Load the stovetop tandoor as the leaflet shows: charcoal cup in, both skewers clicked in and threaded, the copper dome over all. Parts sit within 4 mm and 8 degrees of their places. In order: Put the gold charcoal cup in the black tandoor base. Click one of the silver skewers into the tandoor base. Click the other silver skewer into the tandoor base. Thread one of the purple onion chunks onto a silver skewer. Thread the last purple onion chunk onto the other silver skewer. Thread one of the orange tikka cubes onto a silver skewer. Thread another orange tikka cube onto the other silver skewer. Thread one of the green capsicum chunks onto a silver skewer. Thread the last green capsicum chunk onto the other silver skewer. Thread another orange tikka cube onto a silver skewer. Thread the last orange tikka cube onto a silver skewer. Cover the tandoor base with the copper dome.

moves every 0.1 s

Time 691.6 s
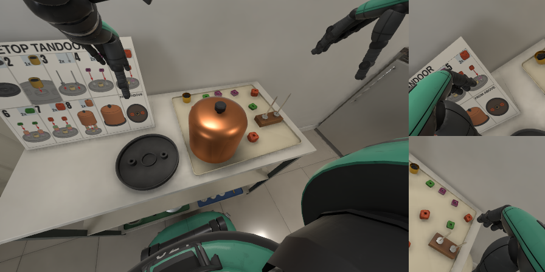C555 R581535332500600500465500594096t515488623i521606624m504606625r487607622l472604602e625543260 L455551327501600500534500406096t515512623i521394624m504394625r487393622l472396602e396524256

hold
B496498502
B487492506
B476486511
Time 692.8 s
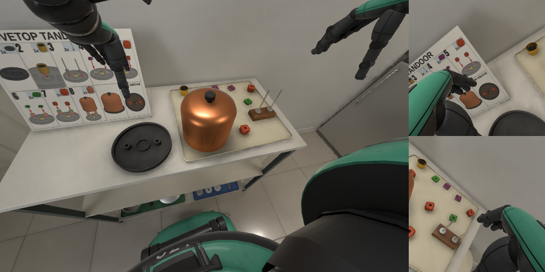C555 R581535332500600500465500594096t515488623i521606624m504606625r487607622l472604602e625543259 L456551327501600500534499406096t515512623i521394624m504394625r487393622l472396602e396524256

hold
hold
hold
hold
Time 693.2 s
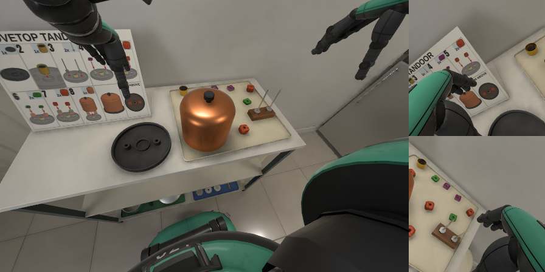C555 R581535332500600500465500594096t515488623i521606624m504606625r487607622l472604602e625543259 L455551327501600500534500406096t515512623i521394624m504394625r487393622l472396602e396524256

hold
hold
hold
R500501501500500501500
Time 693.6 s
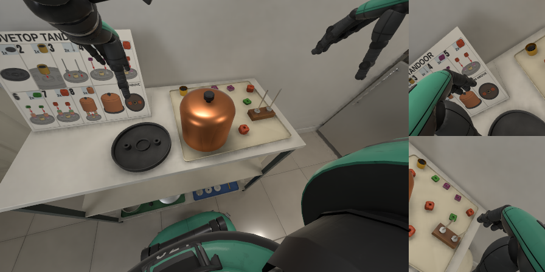C555 R581535332500600500465500594096t515488623i521606624m504606625r487607622l472604602e625543260 L455551327501600500534500406096t515512623i521394624m504394625r487393622l472396602e396524256

R500502503500501502500
R501504505499502503500e499505501
R501505506499502504500e498507503
R500506508499503506500e497509505
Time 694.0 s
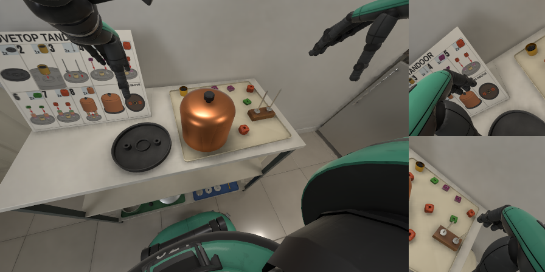C555 R581537335495600499468500595096t515488623i521606624m504606625r487607622l472604602e625545260 L455551327501600500534500406096t515512623i521394624m504394625r487393622l472396602e396524256

R499508510498503507500e496511507
R498509512498503507500e496512506
R497510514498503508500e495512507
R495512515498503509500e494514508
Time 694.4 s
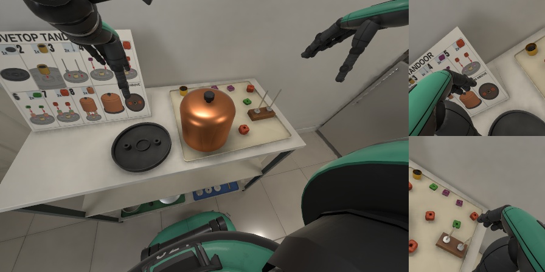C555 R580541340483598496472499596096t515488623i521606624m504606625r487607622l472604602e623550263 L455551327501600500534500406096t515512623i521394624m504394625r487393622l472396602e396524256

R492513517498503509500e493515510
R489514518497503509500e491515513
R486514520497503510500e490515514
R481514521497502510500e488515517
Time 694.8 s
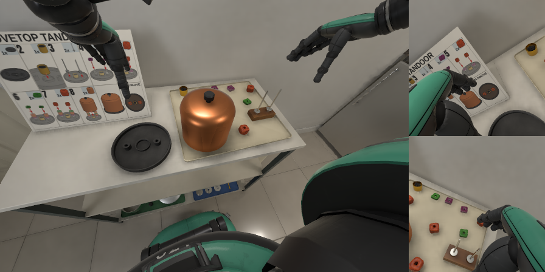C555 R574547348469595492476500597096t515488623i521606624m504606625r487607622l472604602e619556268 L455551327500600500534500406096t515512623i521394624m504394625r487393622l472396602e396524256

R477514522497501509500e486514520
R473512523497500508500e485512522
R468511523497500508500e484510523
R464510522497500507500e483508524
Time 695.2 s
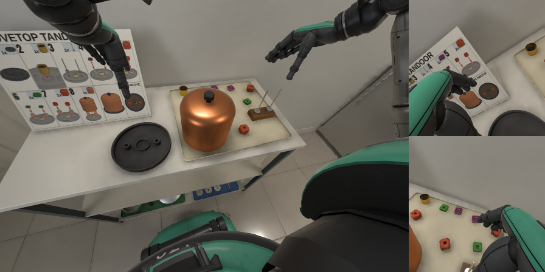C555 R560553358458590487476503597096t515488623i521606624m504606625r487607622l472604602e613560278 L455551327500600500534500406096t515512623i521394624m504394625r487393622l472396602e396524256

R461507521497499505500e482505525
R458505521498498504500e480502527
R456503519499498503500e480499526
R455501517500498502500e481496525
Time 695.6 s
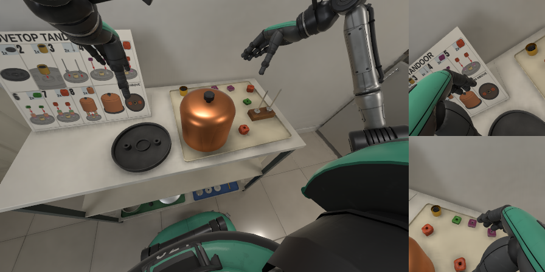C555 R542555366455587482472506596096t515488623i521606624m504606625r487607622l472604602e605561289 L455551327500600500534500406096t515512623i521394624m504394625r487393622l472396602e396524256

R456499516500498500500e481493525
R457498514500498499500e481490524
R460496512501498498500e483487522
R462495510502499497500e484485519
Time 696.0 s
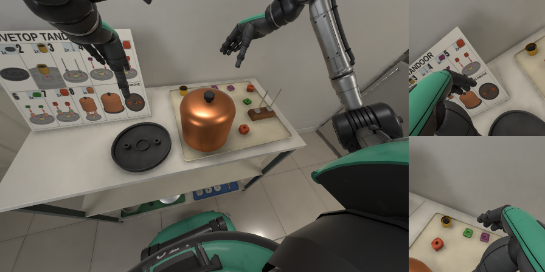C555 R524554372458589480469507595096t515488623i521606624m504606625r487607622l472604602e597556300 L456551327500600500534500406096t515512623i521394624m504394625r487393622l472396602e396524256

R466494509503499496500e485484518
R469493509504499496500e486483516
R474495508504500495500e488483513
R477494507504500495500e489482511
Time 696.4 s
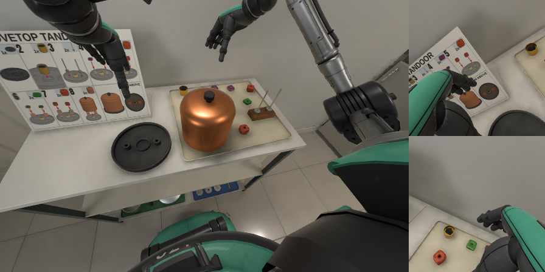C555 R512552376465592484468504595096t515488623i521606624m504606625r487607622l472604602e590549307 L455551327500600500534500406096t515512623i521394624m504394625r487393622l472396602e396525256

R481494506504501495500e490483510
R485494506504501496500e492485508
R488495506504501496500e494486506
R490495505503501497500e495488505
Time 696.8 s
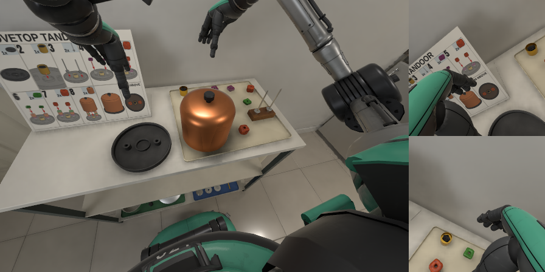C555 R505550379471595489470502595096t515488623i521606624m504606625r487607622l472604602e586542311 L455551327501600500534500406096t515512623i521394624m504394625r487393622l472396602e396524256

R493496503502501497500e495491504
R496497502502500498500e498493502
R497497501502500499500
R499499501
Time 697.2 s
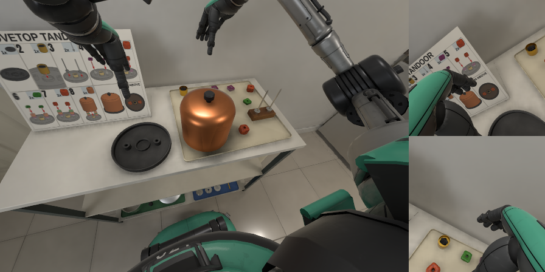C555 R504549380474596492470500595096t515488623i521606624m504606625r487607622l472604602e585539312 L455551327501600500534500406096t515512623i521394624m504394625r487393622l472396602e396524256

hold
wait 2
Rm500498500
Ri498500500m500481499r500489501l500498501
Ri496500500m500456485r500458494l502476507
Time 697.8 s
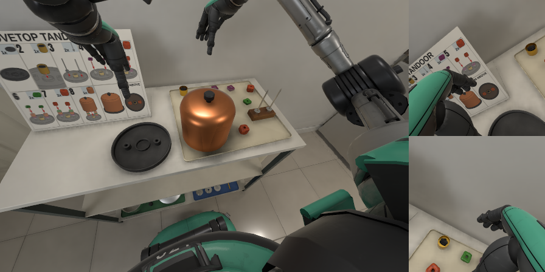C555 R504549380474596492470500595096t515488623i521606624m504601625r487604622l472604603e585539312 L455551327501600500534500406096t515512623i521394624m504394625r487393622l472396602e396524256

Ri495500500m502444462r502436467l506446496
Rm502458456r503448447l507438468
Ri498500500m502482468r502476456l504462454
Rl502488463
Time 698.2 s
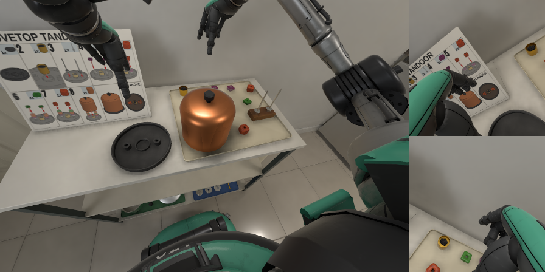C555 R504549380474596492470500595071t515488623i516604624m506544582r490539575l478538577e585539312 L455551327501600500534500406096t515512623i521394624m504394625r487393622l472396602e396524256

Rm500499494l500500484
Ri500499500m500500496r500501495l501500494
R499502500t500506501i500494501
R497507501t500511501i500489501
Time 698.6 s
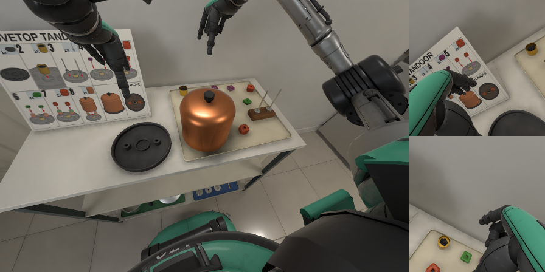C555 R504549380474596492470500595069t515489623i516603624m506544575r490540567l479539560e585539312 L455551327501600500534500406096t515512623i521394624m504394625r487393622l472396602e396524256

R492516504500501500500t500512501i499485501
R488526507500502500500t500513500i500486500
R483535508500502500500t500513500i500488500
R481541510500502500500t500511500i500495500
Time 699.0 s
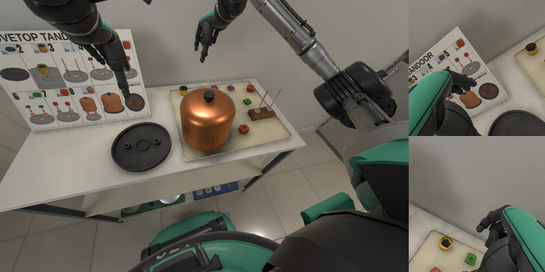C555 R499560382474596492472500596044t515505624i515585625m506544575r490540566l479539559e582543313 L455551327501600500534500406096t515512623i521394624m504394625r487393622l472396602e396524256

R480544511500502500500i500496500
R480545511500502500500i500496500m500500499
R481542510500502500500t500509499i500489499m500500497r500500498l500501498e484512502
R483536509501502500500t500501500i500498500m500499500r500500499l500501500e485509502
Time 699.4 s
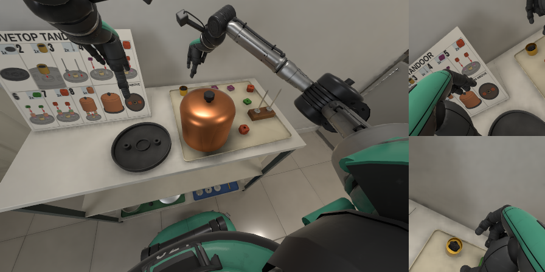C555 R490579387474596492474501597033t515513624i515579625m506544574r490540566l479539559e574549314 L455551327501600500534500406096t515512623i521394624m504394625r487393622l472396602e396524256

R487527507501502500500i500503500m500500501r500500501l500500501
R492518504r500500501
R496509503
hold
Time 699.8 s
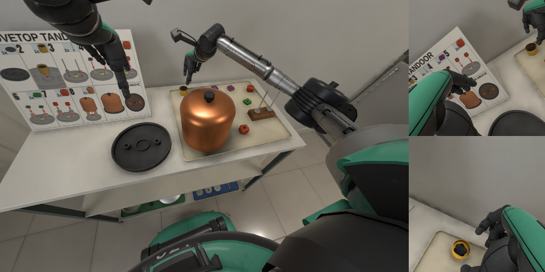C555 R486587389474596493476500597035t515513624i515581625m506544575r490540566l479539560e570552314 L455551327501600500534500406096t515512623i521394624m504394625r487393622l472396602e396524256

hold
hold
hold
R498504501
R496510503
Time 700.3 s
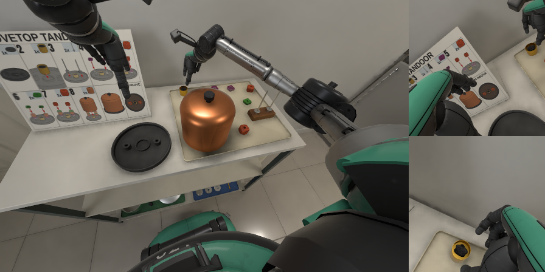C555 R486588389474596493476500597035t515513624i515581625m506544575r490540566l479539560e570552314 L455551327501600500534500406096t515512623i521394624m504394625r487393622l472396602e396524256

R493519505
R490526506
R493527505
R496524502500501501500
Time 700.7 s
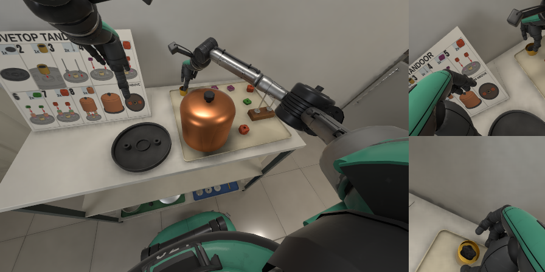C555 R483598391474596493476500597035t515513624i515581625m506544575r490540566l479539560e565556314 L455551327501600500534500406096t515512623i521394624m504394625r487393622l472396602e396524256

R499519500
R500513500
R501506500
hold
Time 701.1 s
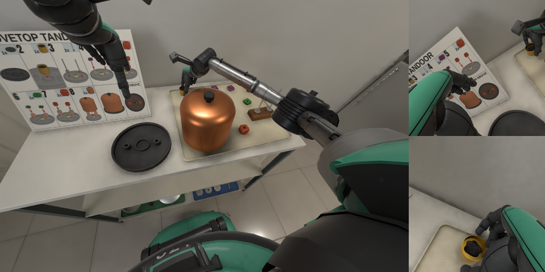C555 R482604392473596493476500597035t515513624i515581625m506544575r490540566l479539560e564558313 L455551327501600500534500406096t515512623i521394624m504394625r487393622l472396602e396524256

R500499500
hold
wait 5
R500498500t500506500i500495500
L500499500
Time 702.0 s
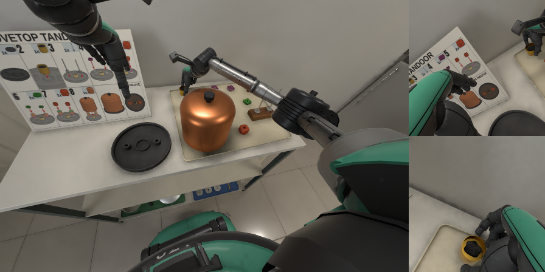C555 R482604392473596493476500597032t515515624i515579625m506544575r490540566l479539560e564558313 L455551327501600500534500406096t515512623i521394624m504394625r487393622l472396602e396524256

Rt500506500i500495500
Rt500504500i500495500
Rt500504500
Ri500496500
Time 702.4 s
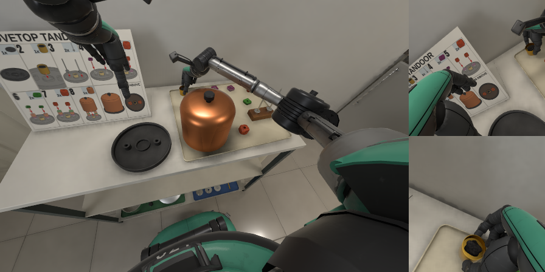C555 R482604392473596493476500597024t515520624i515574625m506544575r490540566l479539560e564558313 L455551327501600500534500406096t515512623i521394624m504394625r487393622l472396602e396524256

Rt500504500i500496500
Rt500499500
Rt500503500i500498500m500500499
R500499499t500507499i500494499m500500497r500500497l500500498 L499499499
R500494499t501511498i501492499l501500497 L496497495501500500500
R501488500i501491498m500500497r500500497 L492495491502500499500
